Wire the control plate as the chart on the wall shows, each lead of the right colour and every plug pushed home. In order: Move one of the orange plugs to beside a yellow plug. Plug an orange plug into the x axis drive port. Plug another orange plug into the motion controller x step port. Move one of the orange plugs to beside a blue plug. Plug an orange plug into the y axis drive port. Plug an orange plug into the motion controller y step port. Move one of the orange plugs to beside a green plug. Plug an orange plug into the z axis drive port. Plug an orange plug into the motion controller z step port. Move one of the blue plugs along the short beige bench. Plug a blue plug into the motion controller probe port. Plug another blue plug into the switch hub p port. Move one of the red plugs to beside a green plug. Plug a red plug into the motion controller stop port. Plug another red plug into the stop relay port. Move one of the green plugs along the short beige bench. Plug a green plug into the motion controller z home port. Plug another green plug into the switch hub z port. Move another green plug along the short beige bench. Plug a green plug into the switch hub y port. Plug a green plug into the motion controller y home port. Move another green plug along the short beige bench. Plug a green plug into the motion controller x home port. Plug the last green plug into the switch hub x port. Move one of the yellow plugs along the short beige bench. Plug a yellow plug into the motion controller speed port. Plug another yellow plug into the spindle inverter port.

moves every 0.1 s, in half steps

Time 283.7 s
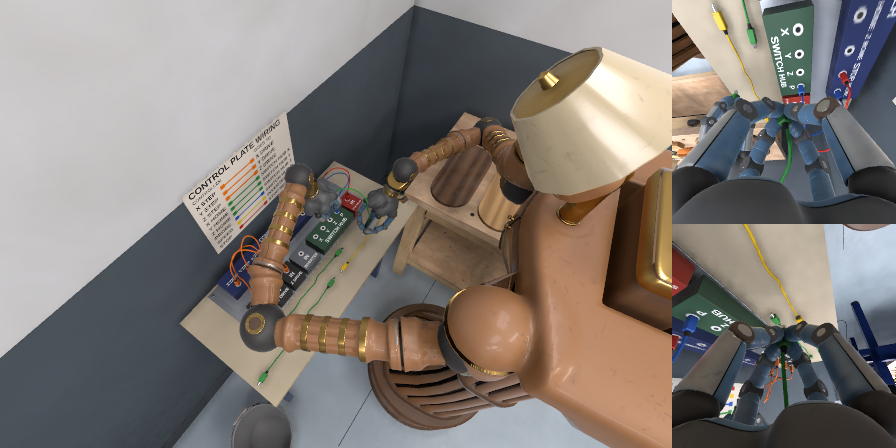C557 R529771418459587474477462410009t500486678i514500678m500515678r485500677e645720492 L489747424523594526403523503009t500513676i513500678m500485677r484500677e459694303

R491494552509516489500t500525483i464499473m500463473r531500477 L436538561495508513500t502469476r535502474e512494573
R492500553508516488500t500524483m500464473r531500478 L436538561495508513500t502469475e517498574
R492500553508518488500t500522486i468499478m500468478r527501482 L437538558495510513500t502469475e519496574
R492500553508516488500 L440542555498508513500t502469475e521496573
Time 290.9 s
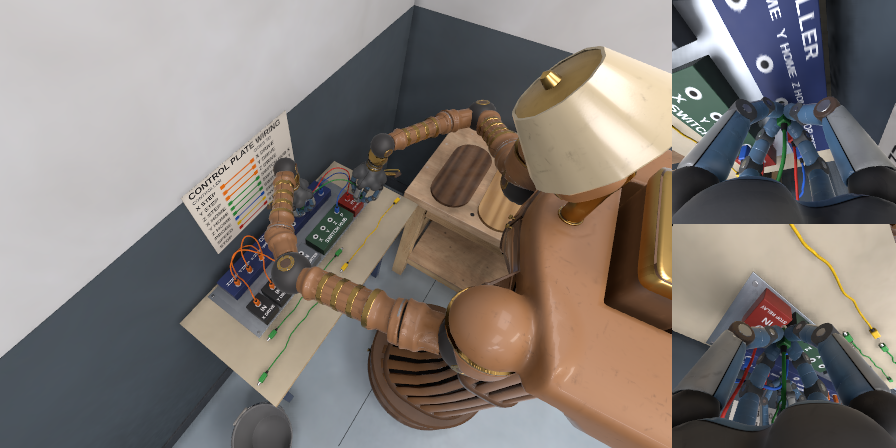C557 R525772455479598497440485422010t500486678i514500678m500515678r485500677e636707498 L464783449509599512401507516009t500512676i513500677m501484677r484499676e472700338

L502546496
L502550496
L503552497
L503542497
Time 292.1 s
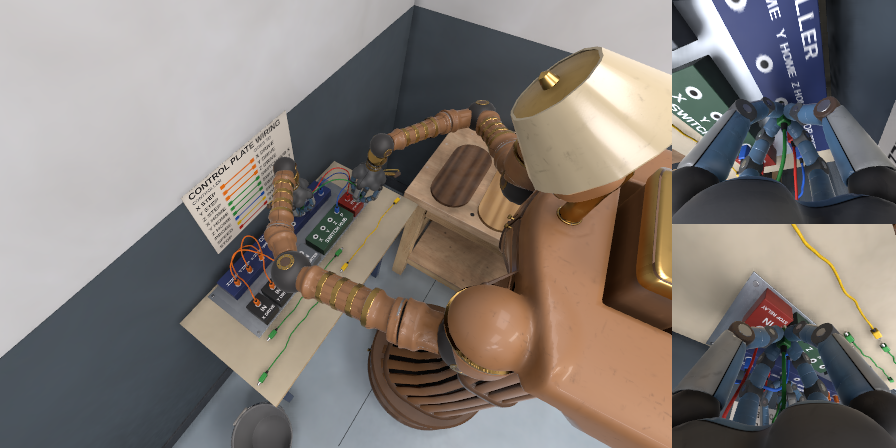C557 R525772456479598497440485422010t500486678i514500678m500515678r485500677e636707498 L463782449509599511402508516009t500512676i513500678m501484678r484499676e471699338

L502490496
hold
hold
hold
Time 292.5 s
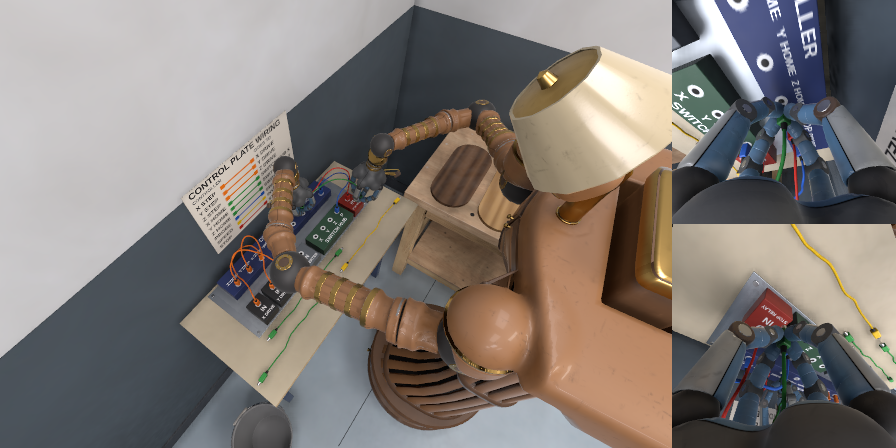C557 R525772455479598497440485422010t500486678i514500678m500515678r485500677e636707498 L464781449509599511402507516009t500512676i513500678m501484678r484499676e471699338

hold
hold
L502498496500498500500
L502496493499498501500
L500498492
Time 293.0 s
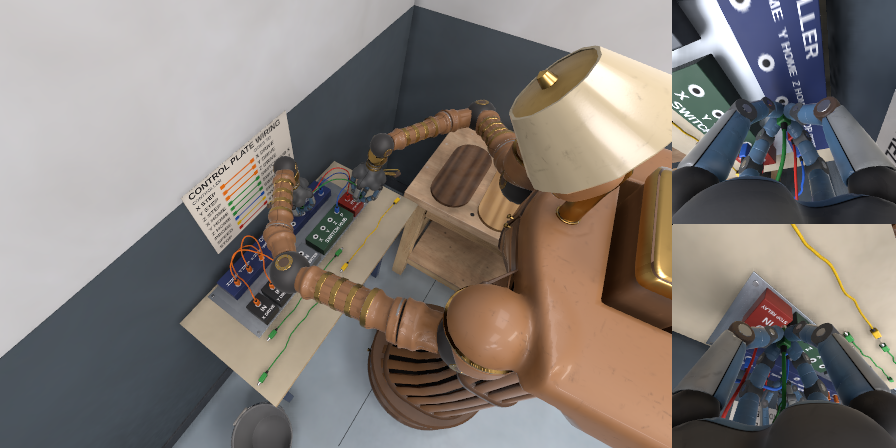C557 R525772455479598497440485422010t500486678i514500678m500515678r485500677e636707498 L464781449509599511401507515009t500512676i513500678m501484678r484499676e471698338

L500504494
L502510496
L500512497
L500516497
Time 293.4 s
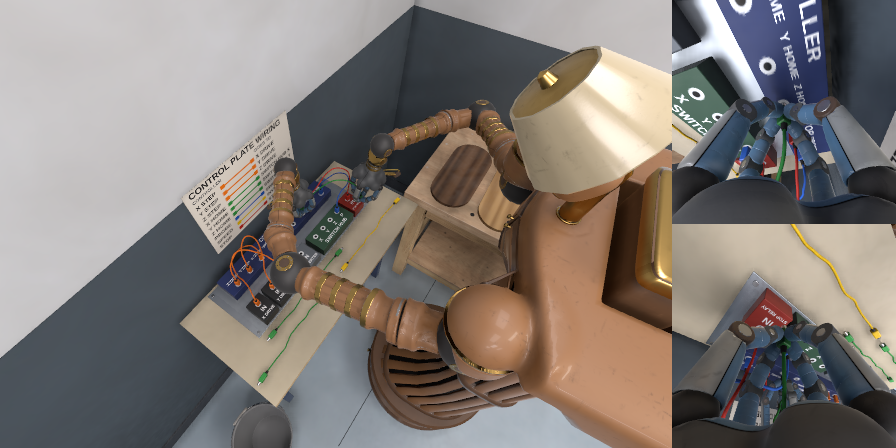C557 R525772455479598497440485422010t500486678i514500678m500515678r485500677e636707498 L463783448509599511401507515009t500512676i513500678m501484678r484499676e471699338

L503518497
L503522497
L501528499
L501526499
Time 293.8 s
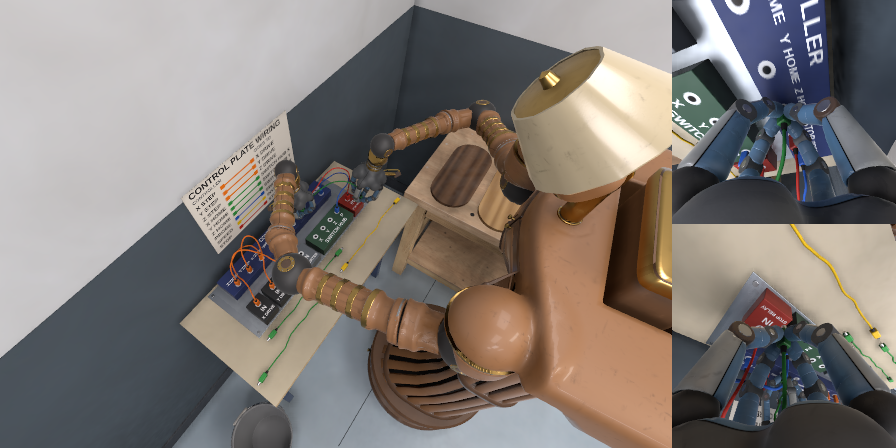C557 R525772455479598497440485422010t500486678i514500678m500515678r485500677e636707498 L463786448509599511401507515009t500512676i513500678m501484678r484499676e472701338

hold
L501514499
L503506497
L503504497
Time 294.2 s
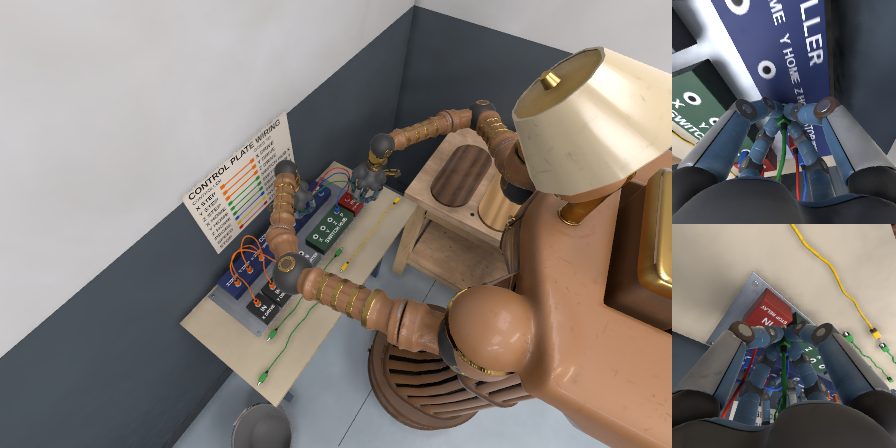C557 R525772455479598497440485422010t500486678i514500678m500515678r485500677e636707498 L463786448509599511401507515009t500512676i513500678m501484678r484499676e472701338

hold
hold
hold
Lt500480487i467500476m499533477r530501479
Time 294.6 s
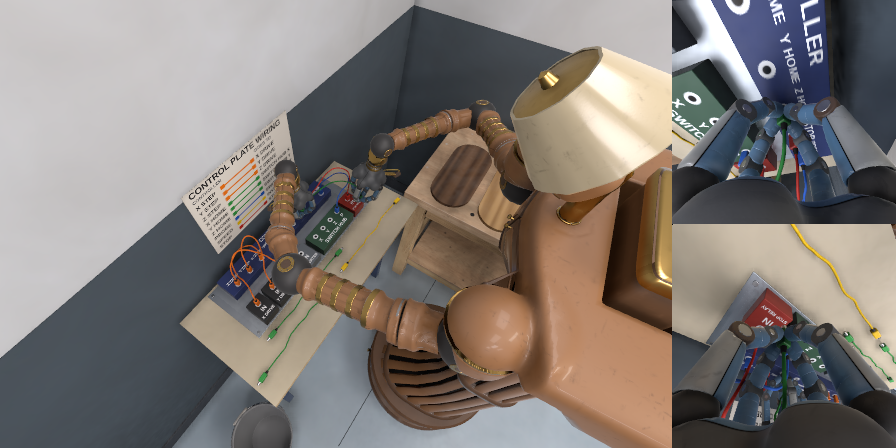C557 R525772455479598497440485422010t500486678i514500678m500515678r485500677e636707498 L463785448509599511401507515009t500513676i513500678m501484678r484499676e472701338

Lt500493496i488500493m500512493r511500494
Lt500501500i501500500m500499500r500500501
Lt500501500r499500500
Lt500502500i501500500m500499500r499500500
R500498497 Lt500502499i501500499m500499499r498500499
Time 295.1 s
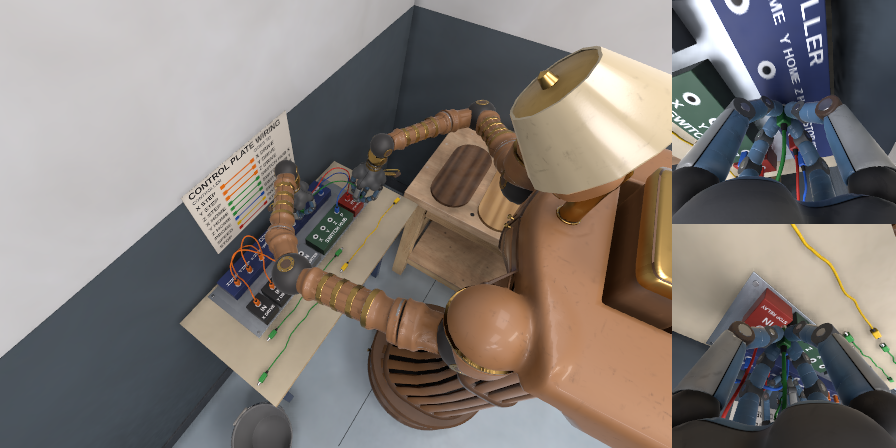C557 R525772455479598497440485422010t500486678i514500678m500515678r485500677e636707498 L463786448509599511401507515014t500515677i516500678m501482678r482499677e472701338

Lt500506500i507500500m500494500r494500500
Lt500515501i517500500m499486500r485501501
Lt500514502i517500500r487501502
Lt500509502i510500501m499492501r492501502
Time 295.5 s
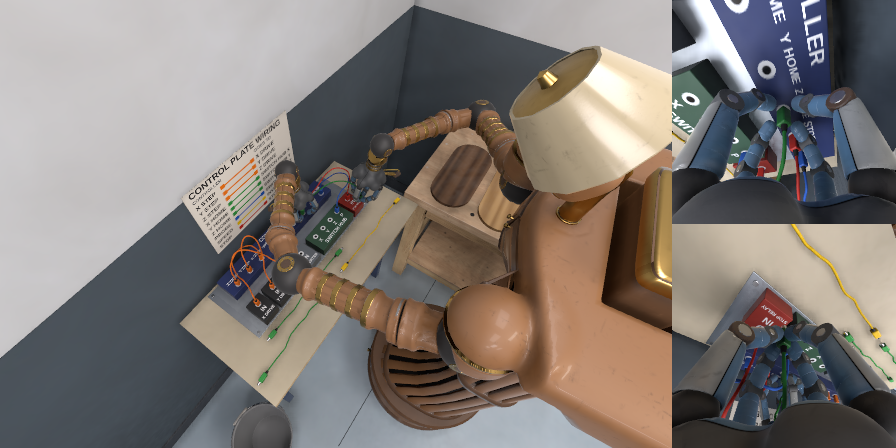C557 R525772455479598497440485422010t500486678i514500678m500515678r485500677e636707498 L464786448509599511401507515040t500529678i530500678m500470678r470499678e472702338

L500498497
Lt500501501
hold
Li501500501
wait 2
L500484497i502501501e500488506
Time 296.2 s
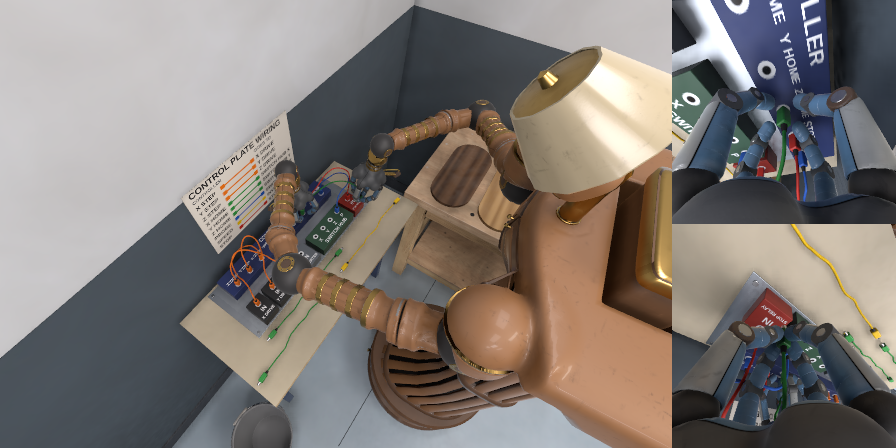C557 R525772455479598497440485422010t500486678i514500678m500515678r485500677e636707498 L463786448509599510401507515043t500531679i530500678m500468679r469500679e472701338

L500464497e497480506
L499434493i501500500e492470500
L495414486e486460491
L483406472i499500500e481454479
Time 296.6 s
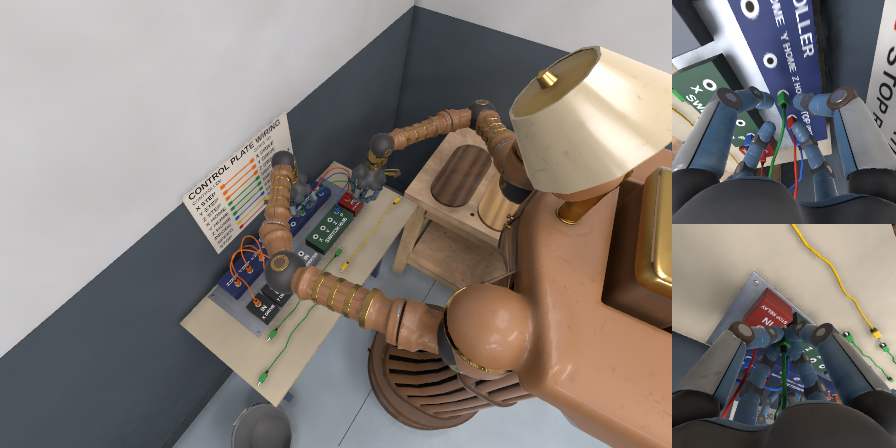C557 R525772455479598497440485422010t500486678i514500678m500515678r485500677e636707498 L462771447508599511401506515043t500531679i532500679m500469679r469500679e469694336

L473406459e479456471
L465410448e478460461
R499498496501502499500 L463416439e478462455
R493500487501508499500 L471420429500498497500e477468445
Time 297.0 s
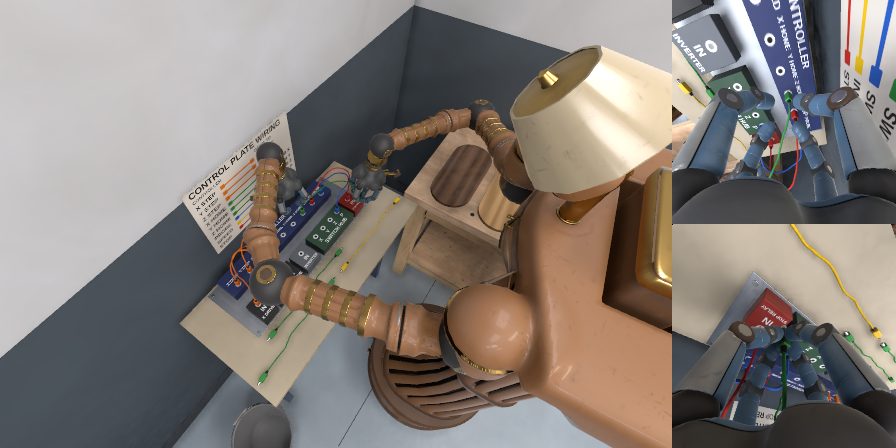C557 R525772455479598498438485423010t500486678i514500678m500515678r485500677e635707498 L455752435508599511401506514043t500531679i531500679m500469679r469500679e463685325

R484500474500518500500 L484426420500494497500e476472432
R471502453501530499500e436518496 L507444410499490496500e478480420
R460502439503542497500t500523485i466500475m500466476r530500478e410522490 L528458404500486494500e478492411
R455502433501546499500t500526482i463500471m500463471r534500474e400526483 L538468400500484494500e487498406
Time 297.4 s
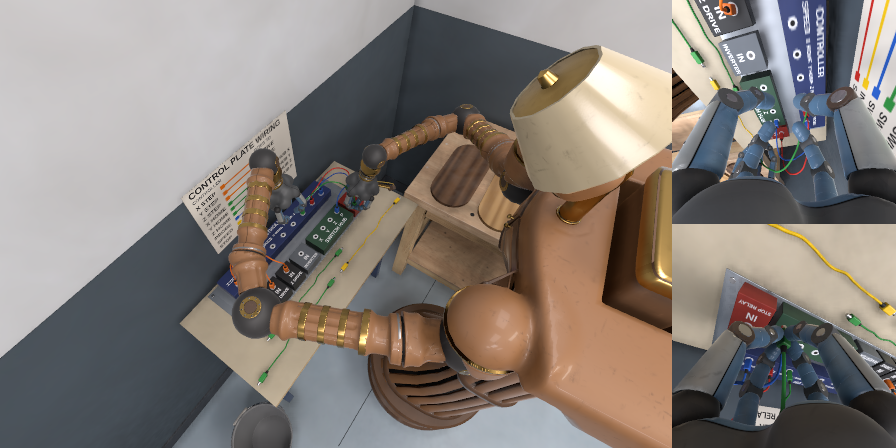C557 R517773445481598503420486441010t500486678i514500678m500515678r485500677e623710496 L457740416509599513400508505043t500531679i531500679m500469679r469500679e457680305

R452504433500548497500t500529480i459500467m500459467r538500470 L544474397499482493500e490504403
R447504440500546497500t500530478i458500464m500458465r539500468 L550474400500482492500e495506409
R443508452501542499500 L550476403500484492500e500504405
R437508485501530499500 L547476406499484493500
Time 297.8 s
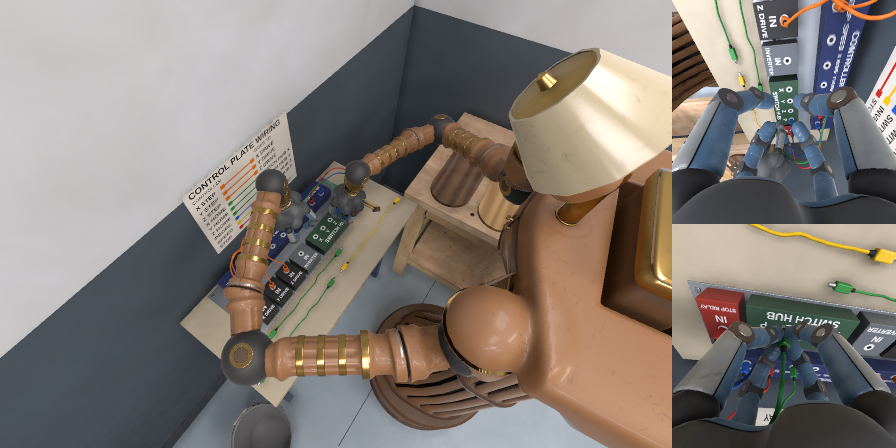C557 R505775434485598509405488470009t500486678i514500678m500515678r485500677e600716490 L467735394510598516401512492043t500531679i531500679m500469679r469500679e456679282

R437512511500516500500 L542480413499484493500
R445514526 L532484438500490494500
R459520527 L523490463499494496500
R478518520e492500494 L512496484
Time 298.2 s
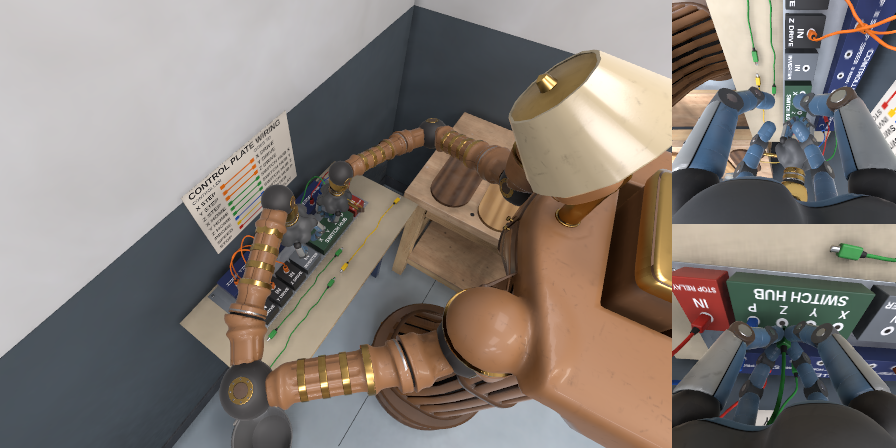C557 R494778439486599510404489475009t500486678i514500678m500515678r485500677e592718487 L473732382512598517402514485043t500531679i531500679m500469679r469500679e458680268

R494514511501500501500e499498499 L504498496499500499500
R501508501
Rt500525483i464500472m500463472r533500475
Rt500521486i469500477m500468478r528500480
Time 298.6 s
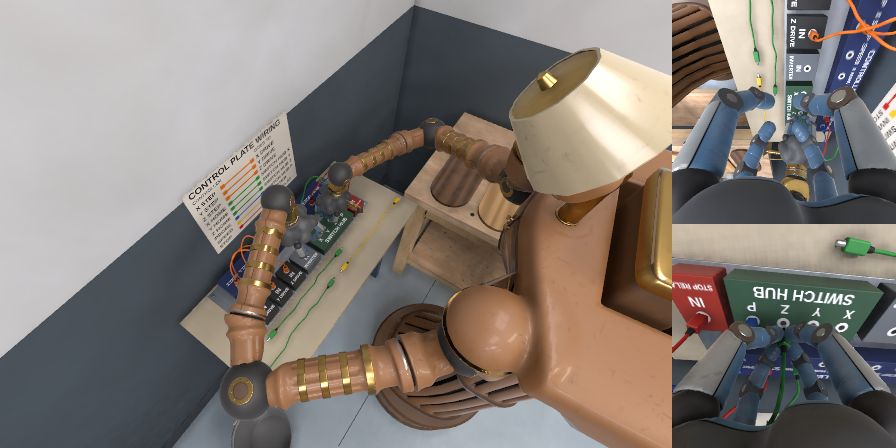C557 R493780440486598510404488475009t500486678i514500678m500515678r485500677e592717487 L473732382512598517402515485043t500531679i531500679m500469679r469500679e458680267

hold
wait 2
R501498501 L504498499
L506498500
R503498500
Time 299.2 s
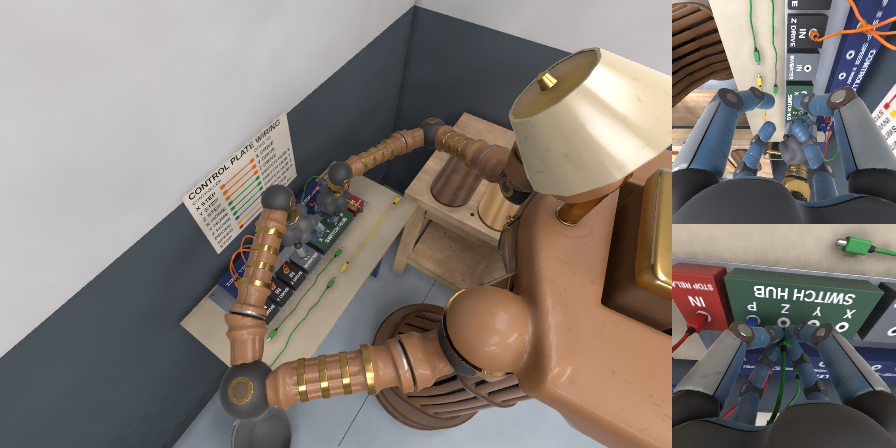C557 R493780440485598510404488475010t500486678i514500678m500515678r485500677e592717487 L474732382512598517402515485043t500531679i531500679m500469679r469500679e458680268

hold
hold
R503506500499500499500
R503512500496500498500
R503514500
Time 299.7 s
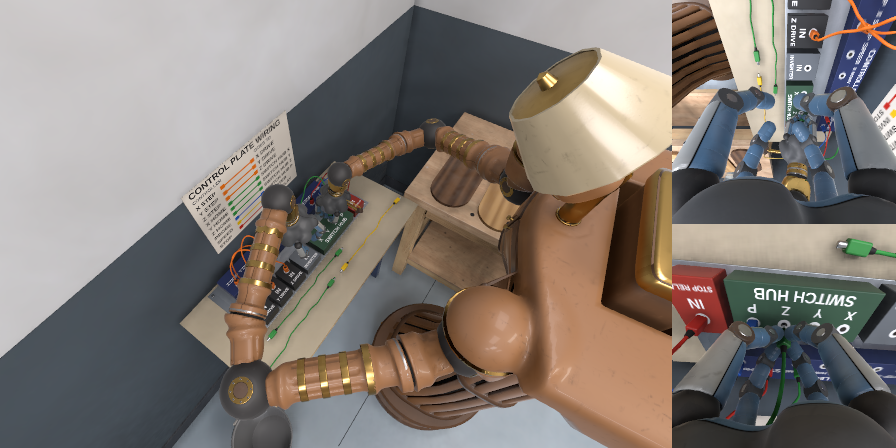C557 R493781440486599510404489475010t500486678i514500678m500515678r485500677e593718487 L474732382512598517402515485043t500531679i531500679m500469679r469500679e458680268

R503512500
R501514499
R501518499t500523485i467500476m500466476r530500478
R501524499t500526482i463500471m500462471r534500474
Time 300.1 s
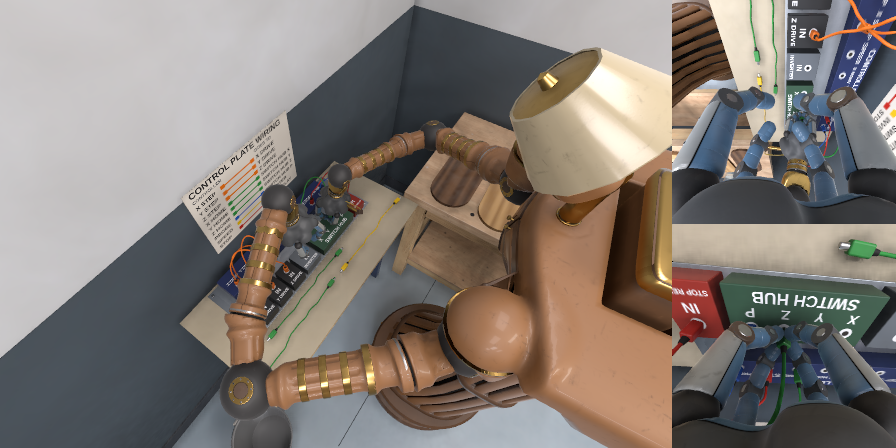C557 R493784440486599509404488475009t500486678i514501678m500515678r485500677e593720486 L474732382512598517402515485043t500531679i531500679m500469679r469500679e458680268

R503526500t500528480i459499467m500459467r538500470
R501524501t500529479i458499465m500457465r539500468
L500500500
R501514501t500529479
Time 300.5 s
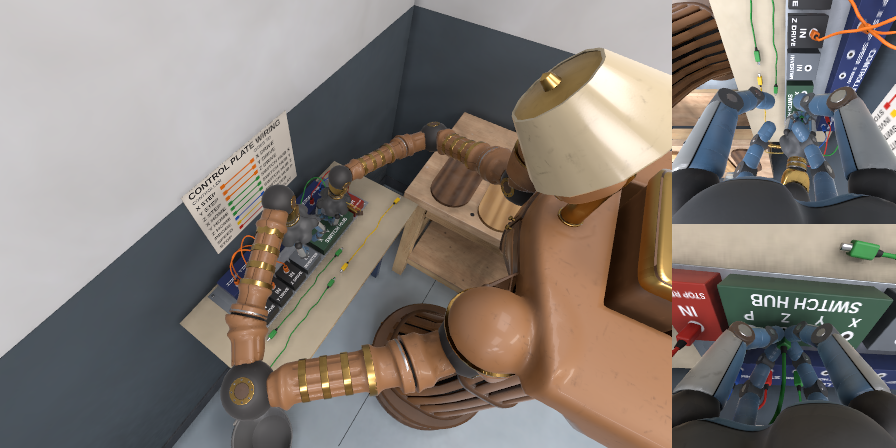C557 R493786440485599509404488475009t500486677i513501678m500515678r485500677e594721486 L474732382512598517402515485043t500531679i531500679m500469679r469500679e458680268

R500504500
R501502499
hold
hold
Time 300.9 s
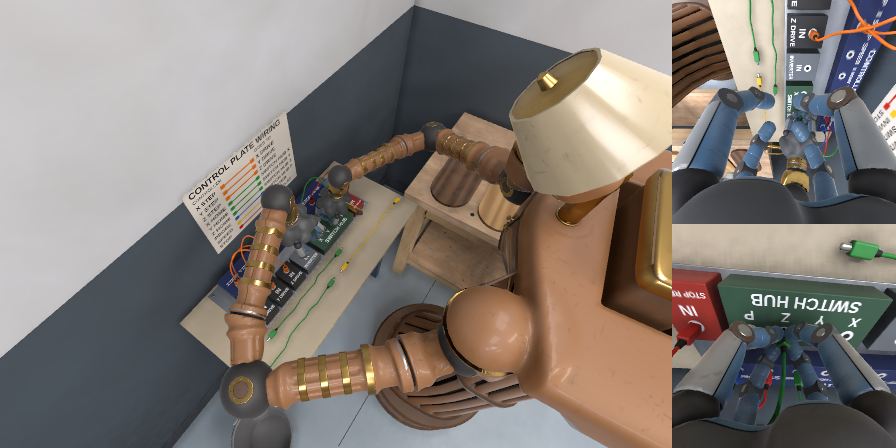C557 R493785440486599509404489475009t500486678i514500678m500515678r485500677e593721486 L473732382512598517402515485043t500531679i531500679m500469679r469500679e458680268

hold
Rm500458466r538500469
Rt500519486i471500477m500470477r527500479
Rt500499496i496500493m500495493r504500494
Rt500485501i515499500m500514500r486500501
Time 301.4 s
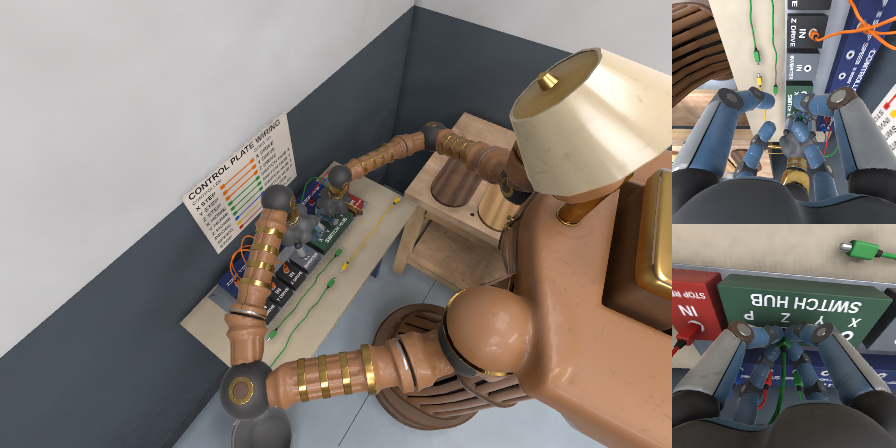C557 R493786440486599509404489475010t500485677i514500677m500515677r484500676e594721486 L473732382512598517402515485043t500531679i531500679m500469679r469500679e458680268

R503502500t500482502i519500502m500518502r483500503
Rt500483504i520500504m500519504r482501505
Rt500494501i509500502m500509502r492500502
Ri502500501m500502501r499500501
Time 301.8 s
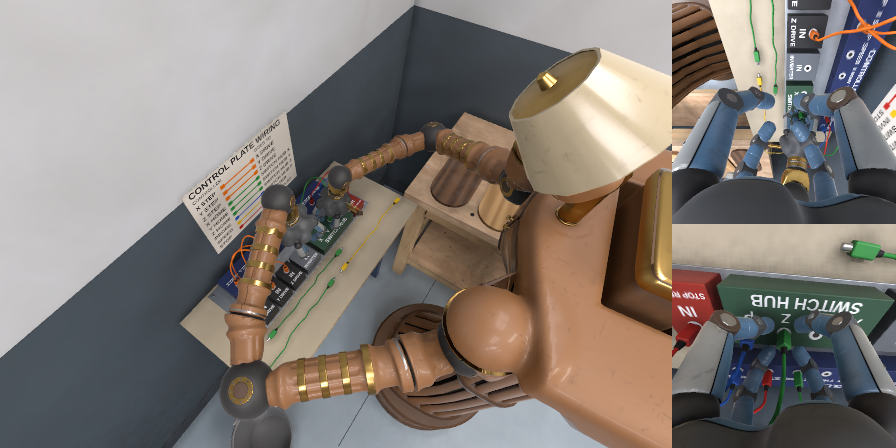C557 R493786440486599509404489475046t500468679i533500679m500533679r467500679e594721486 L474732382512598517402515485043t500531679i531500679m500469679r469500679e458680268

Ri498500500m500498500
Rt500501500i498500499m500498499r502500499
Rt500506498i492500497m500492497r508500497
Rt500510496i487500494m500487494r513500494
Rt500499501i501500501m500501501r499500501
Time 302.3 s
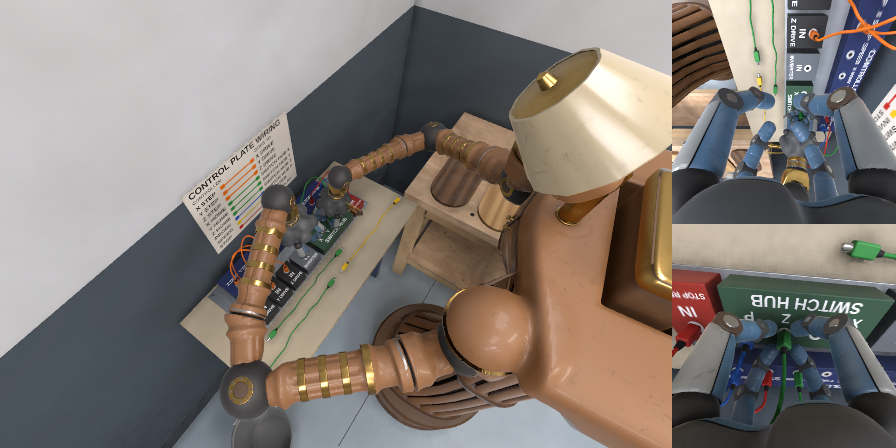C557 R493786440486599509404489475033t500473677i526500676m500526676r475500677e594721486 L473732382512598517402515485043t500531679i531500679m500469679r469500679e458680268

Rt500495502
R501496499
R501484499r496500501
R501466499e488478505 L502500496
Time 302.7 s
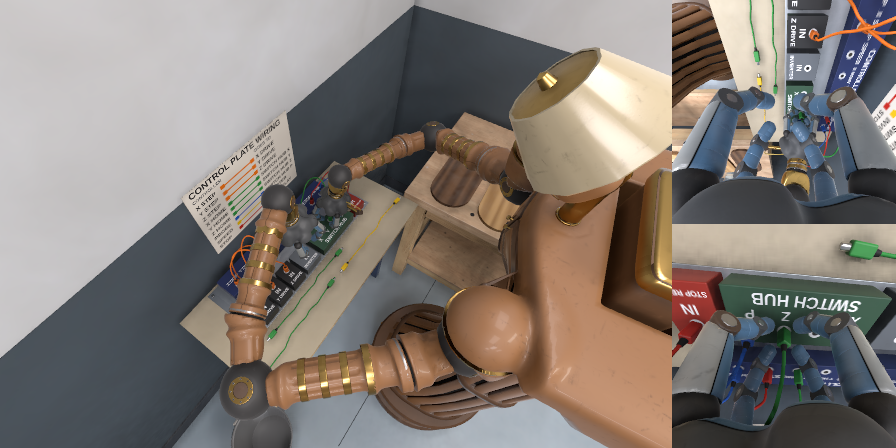C557 R493785440486599509404489475042t500469679i530500679m500530679r470500679e593721486 L473732382512598517402515485043t500531679i531500679m500469679r469500679e458680268

R504440499e487466509 L496504484
R510420493e488464511 L489508467499500501500
R525412486e492464512 L479516438497498503500
R536412478e495466513 L470524417496498504500e522510429
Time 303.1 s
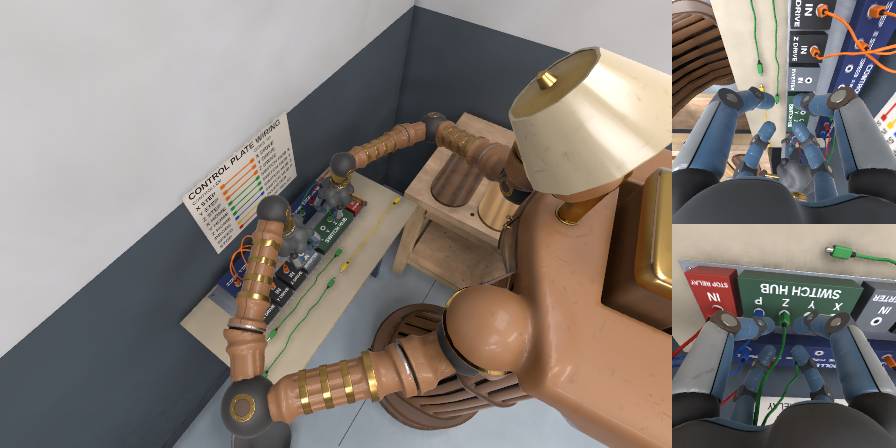C557 R497767438485599509404488475043t500469679i531500679m500531679r469500679e592713489 L469735372511598515402513484043t500531679i531500679m500469679r469500679e459681260

R547416471e499444520 L466526406496500504500e523510422
R555420466500498497500e500426524 L465526405494500503500e527512423
R560424462501494499500e503414524 L465528405494498503500e529512425
R559436454501488501500e505418520 L464528408494498503500e530510429
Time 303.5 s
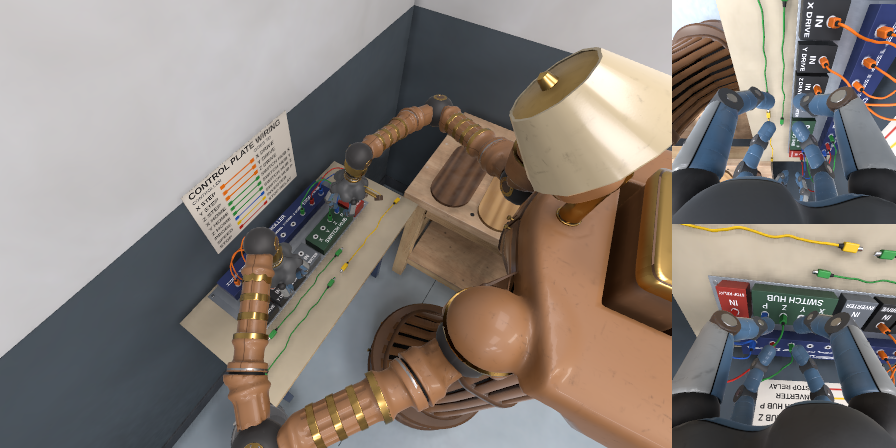C557 R509749430484598510405488472043t500469679i531500679m500531679r469500679e594698494 L461741351508599512402511483043t500531679i531500679m500469679r469500679e466684242

R545468448503472506500e504456510 L464528408494498503500e534508431
R527500443502456509500e503492503 L466528406494500505500
R514520444502448511500 L464526408494500505500
R509526445502446514500 L464526408493498504500
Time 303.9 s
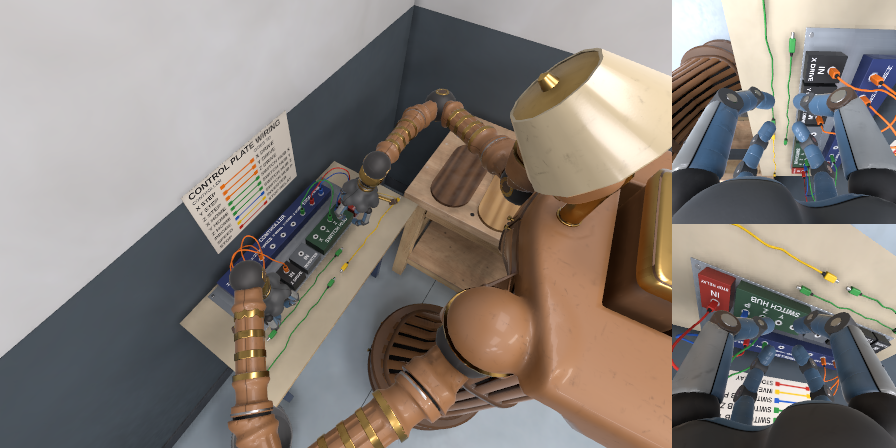C557 R513750417474596506421482442043t500468679i531500679m500531679r469500679e595693496 L452748330506599509402507482043t500531679i531500679m500469679r469500679e475686225

R509530448501448516500 L466526406493498504500e541504444
R508530449498448515500 L467528408e540500449
R508530449495448515500 L467528408494498503500
R508530449495448515500 L464526408494498505500
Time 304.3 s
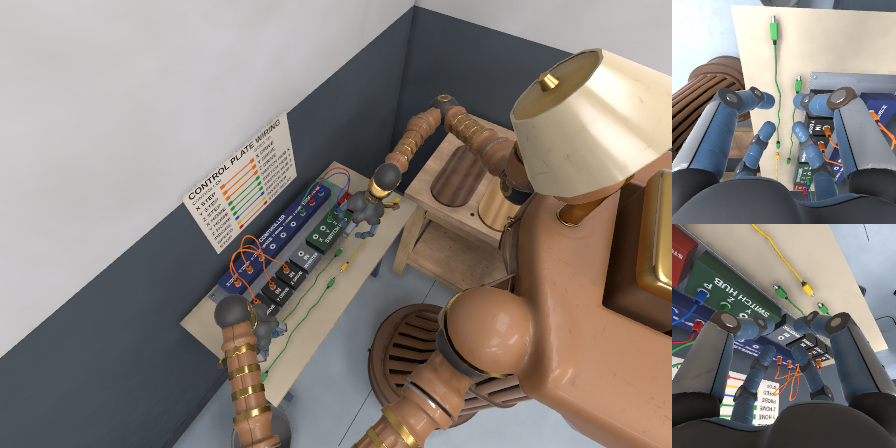C557 R514757405463593492452474416043t500468679i531500679m500531679r469500679e599699496 L444755309504600505402505480043t500531679i531500679m500469679r469500679e485687212

R506534451494448517500 L464530411494500505500
R505542452492450515500e534528501 L467536414493498504500e534506469
R505560458491456511500 L472550422494498503500e528512477
R504576466493464510500 L475562434496500504500e526524481
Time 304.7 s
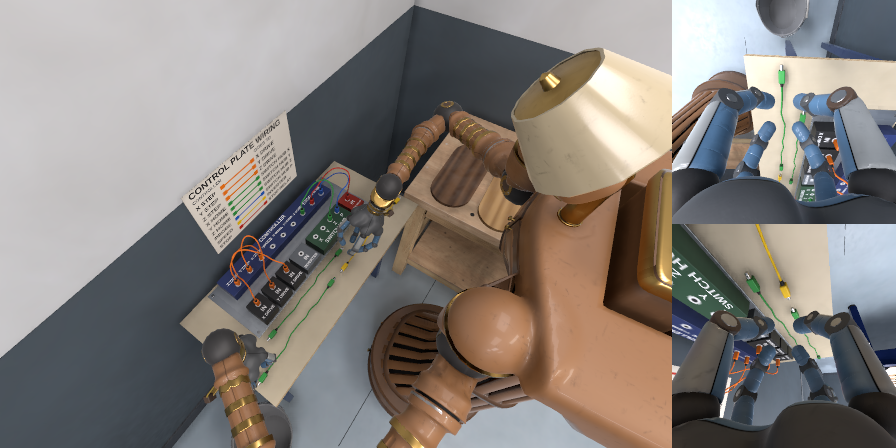C557 R514768394461588474488467406043t500468679i531500679m500531679r469500679e605705495 L436765290502600502402502480043t500531679i531500679m500469679r469500679e494690204

R505584479494476505500 L482574448496500504500e520532490
R506578489496486504500 L489580464e513538499
R503558497 L495582480e507540505
R503536500 L499578493
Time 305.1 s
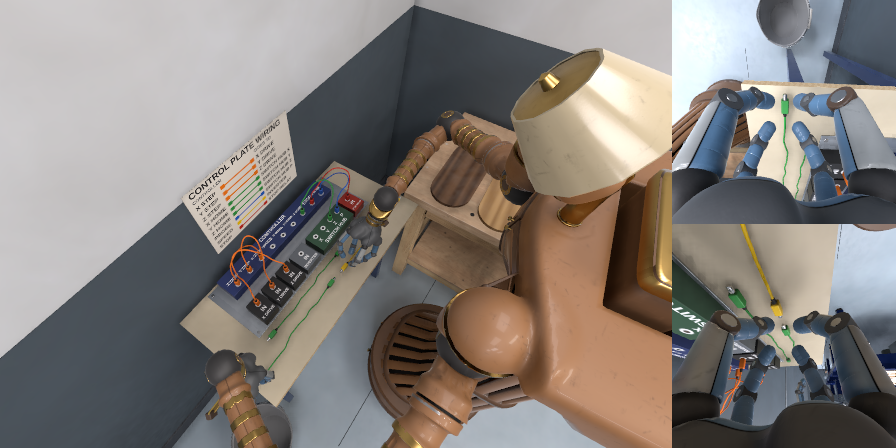C557 R514783392461586468498465406043t500468679i531500679m500531679r469500679e609714493 L433783283501600500402501480043t500531679i531500679m500469679r469500679e498698202

R504516502 L501556499
L504532502
L504514502
hold
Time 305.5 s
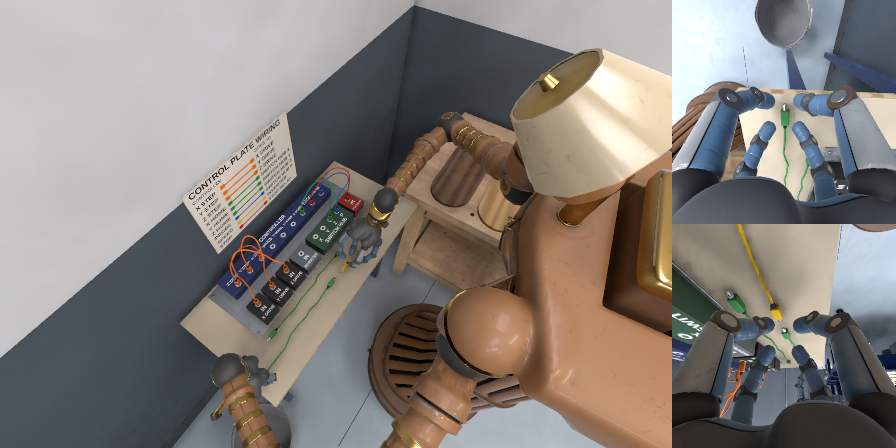C557 R514784392461586468497465407043t500468679i531500679m500531679r469500679e610716493 L433790283501600500402501480043t500531679i531500679m500469679r469500679e499703203

hold
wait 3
L501496501
hold
hold
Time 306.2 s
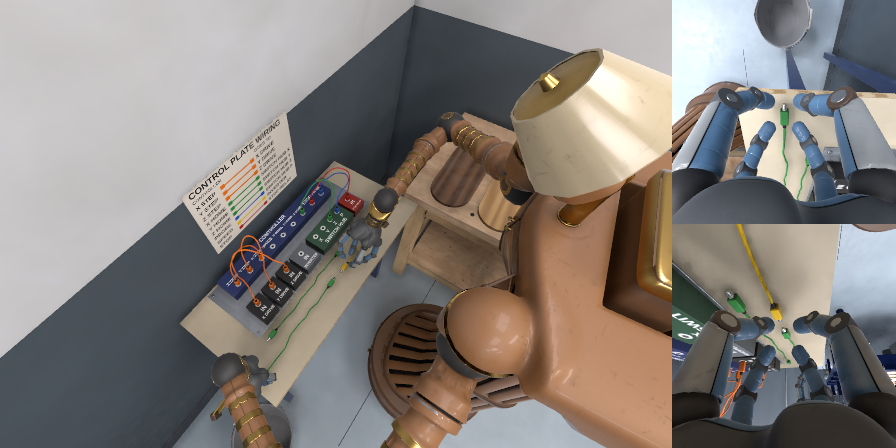C557 R514784392461587468497465407043t500468679i531500679m500531679r469500679e610716493 L433790283500600500402500480043t500531679i531500679m500469679r469500679e499703203

hold
L512500513
L520506525
L523516531499500501500
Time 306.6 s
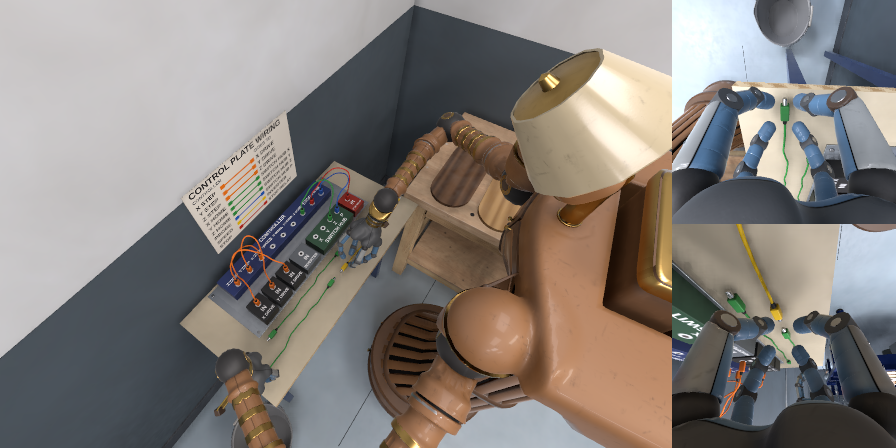C557 R514784392461587468497465406043t500468679i531500679m500531679r469500679e610716493 L435791286500600500402500480043t500531679i531500679m500469679r469500679e498704204

L521522532
L513528520
L507530507
L503524500
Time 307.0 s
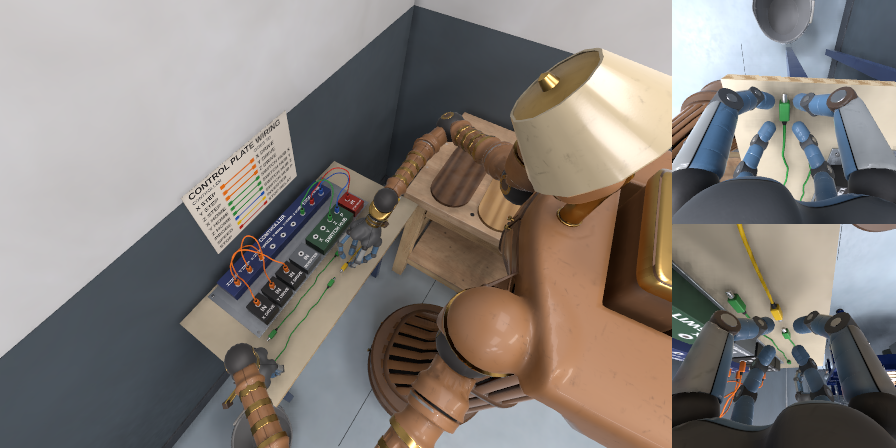C557 R514784392461587468497465407043t500468679i531500679m500531679r469500679e610716493 L437798290500600500402500479043t500531679i531500679m500469679r469500679e497708207

L503514500
hold
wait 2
L503498500
Lt500497500i497500500m500503500r502500500
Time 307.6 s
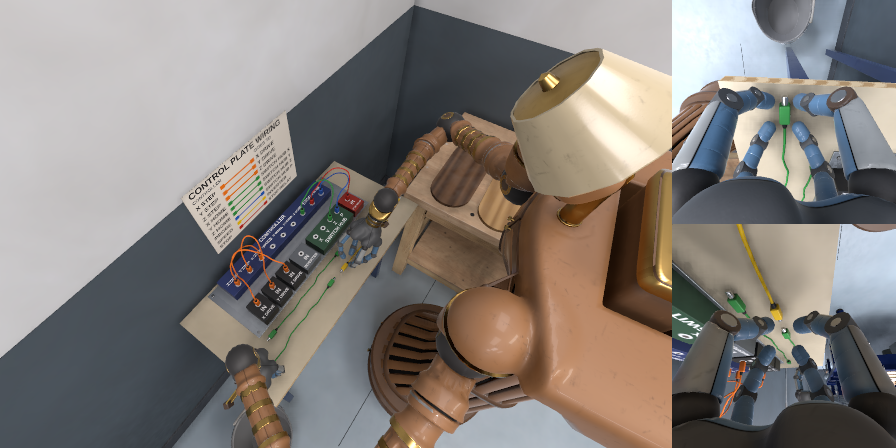C557 R514784392461587468497465407043t500468679i531500679m500531679r469500679e610716493 L438799290500600500402500479043t500531679i531500679m500469679r469500679e498709207

Lt500495500i495500500m500505500r504500500
Lt500495500i494500500r504500500
Lt500495500i494500500m500505500r504500500
Lt500495500i494500500m500505500r504500500
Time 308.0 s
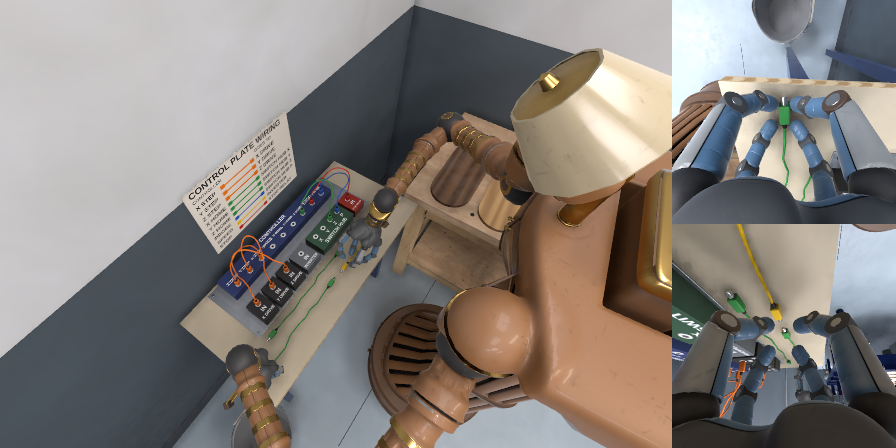C557 R514784392461587468497465407043t500468679i531500679m500531679r469500679e610716493 L438799290500600500402500479033t500525679i525500679m500473679r472500679e498709207

Lt500495500i494500499m500505500r504500500
Lt500499500i499500499m500505500r505500500
Lt500501500m500505500r505500500
Lt500493497i490500496m500508496r508500497
Lt500480490i472500485m500524485r523500486
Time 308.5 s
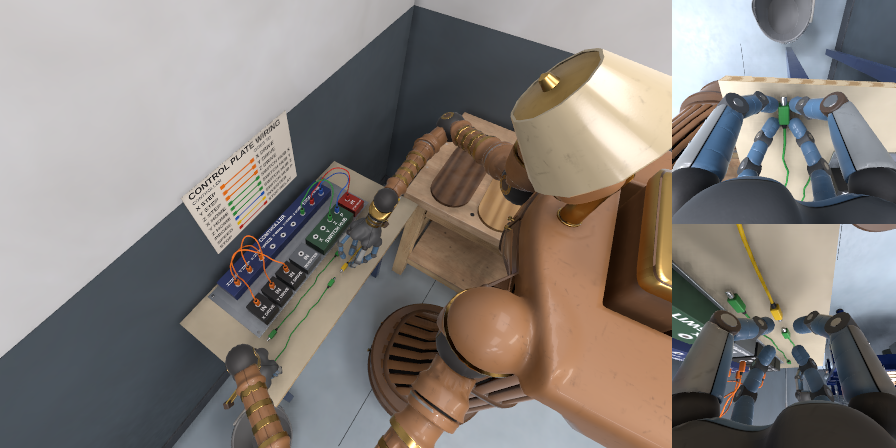C557 R514784392461586468497465407043t500468679i531500679m500531679r469500679e610716493 L438799290500600500402500480026t500524679i524500679m500478680r476500679e498709207

Lt500470481i459501472m499538472r537499473
Lt500470479i459504468m498540469r539498469
Li464510471m495536472r534493473
Lt500474482i464512472r533490475
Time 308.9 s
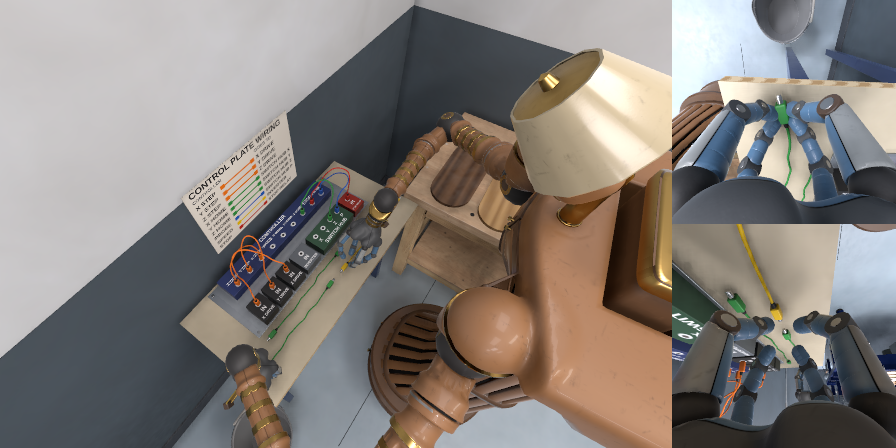C557 R514784392461587468497465407043t500468679i531500679m500531679r469500679e610716493 L438799290500600500402500479013t500516676i514491675m501484676r487509673e498709207

Li466515473r528485480
L503496500t500474482i466516473r528484480
L504486502i466518472m498536471r528482479
L504470504
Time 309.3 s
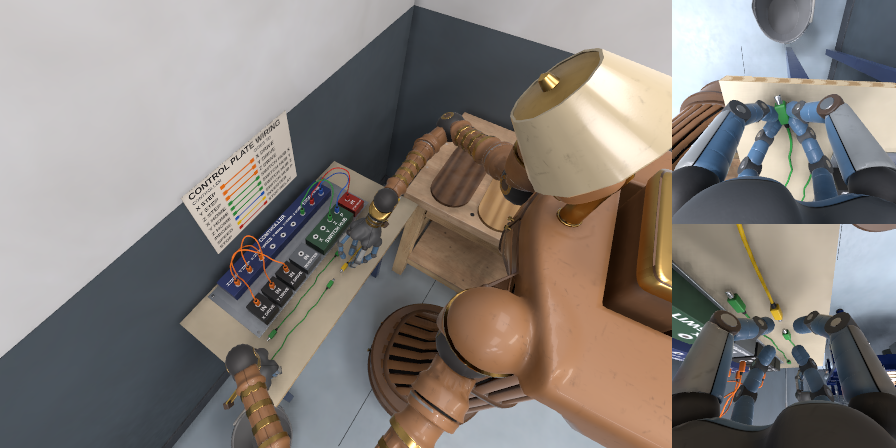C557 R514784392461587468497465407043t500468679i531500679m500531679r469500679e610716493 L438798290500600500402500479013t500516676i514491675m501484676r487509673e498709207

L508446509i465520472r528480479e487468498
L514426515i465521472r527479479e486460497
L520414522i465522471r527478478
L526408531t501474481i465523471m497536471r527476478
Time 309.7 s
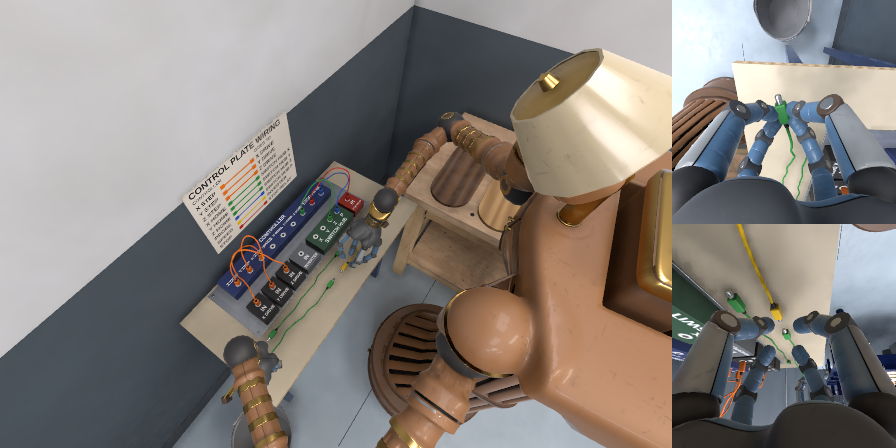C557 R514784392461587468497465407043t500468679i531500679m500531679r469500679e610716493 L440784293499600500402499480013t500516676i514492675m502484676r487508673e496701205

L528406537t501474481i465524470r527475478
L531406540t501474481i465525470r527474478
L534406540501502499500t501474481i465526470r527473478e471454519
L536410543t501474481i465528469r527472478
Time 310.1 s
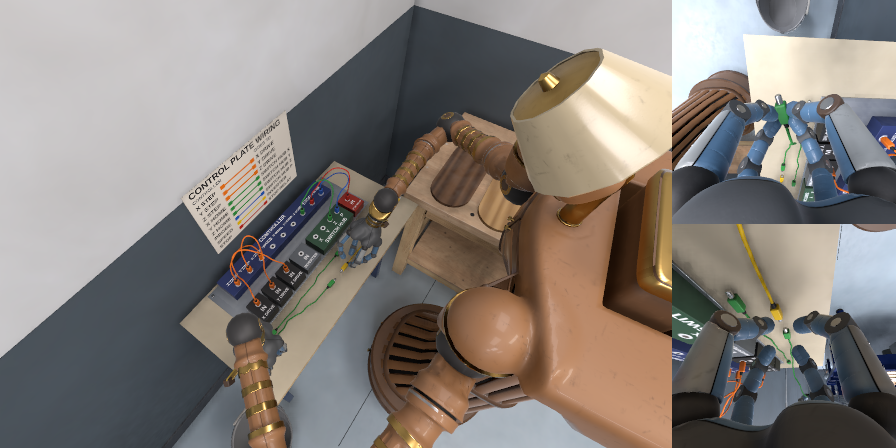C557 R514784392461587468497465407043t500468679i531500679m500531679r469500679e610716493 L446763301499600500402499480013t500516676i514492675m502484676r487508673e491691207

L538412547
L540416550499502499500
L543420556e459458538
L546424559e459454541
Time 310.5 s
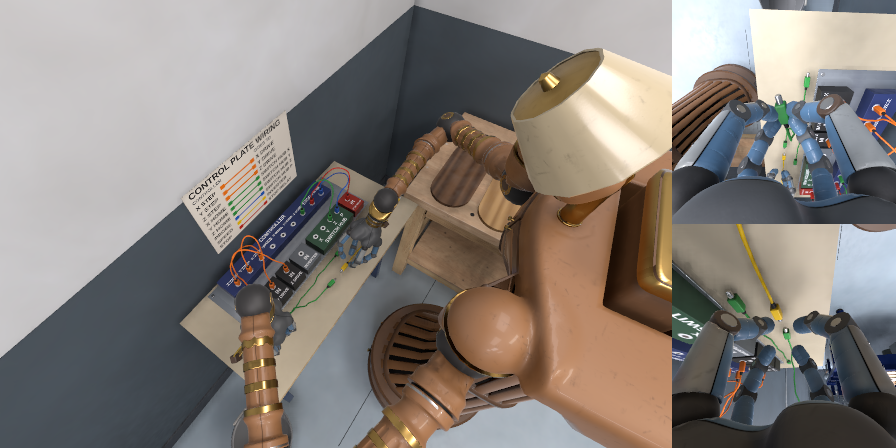C557 R514784392461587468497465407043t500468679i531500679m500531679r469500679e610715493 L455744312499600500402499481013t500516676i514492675m502484676r487508673e484682213

L547428560e458458543
L550430563500502497500t501474481m496537471e457462550
L552434566t501474481e456462559
L554440567t501474481e456460565
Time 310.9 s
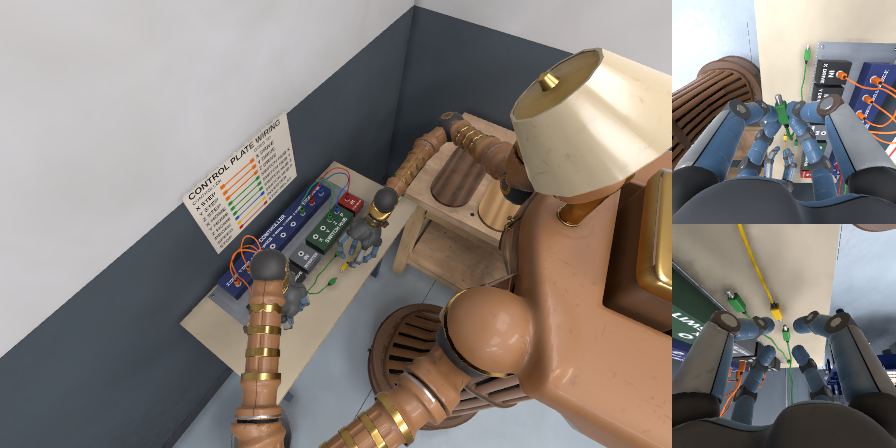C557 R514784392461586468497465407043t500468679i531500679m500531679r469500679e610715493 L464731324499600499402499482013t500516676i514492675m502484676r487508673e476672223

L555448569501502499500t501473480e459462570
L555450572t502473480m495537470
L555452572t502473480
L554456567t502473480
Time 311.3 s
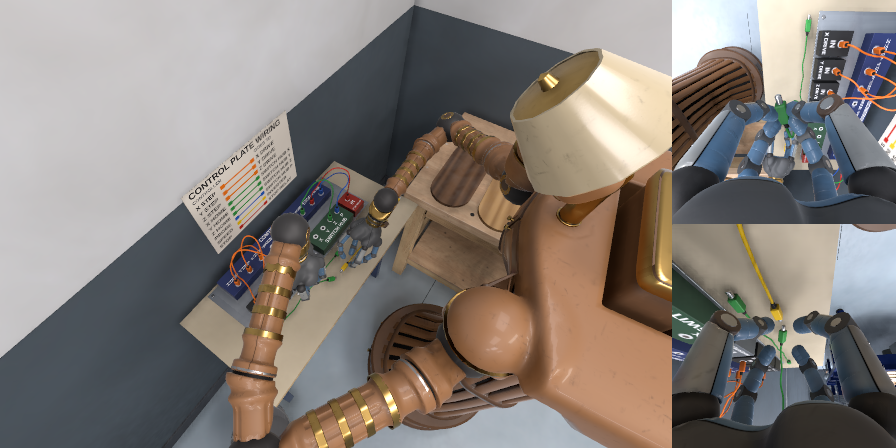C557 R514784392461587468497465407043t500468679i531500679m500531679r469500679e610716493 L477718341499600500402499483013t500516676i514492675m502484676r487508673e467664239

L547462557501502499500t502473480e474470570
L538470544t502473480e483470556
L527480529t502473480
L516488518t502473480
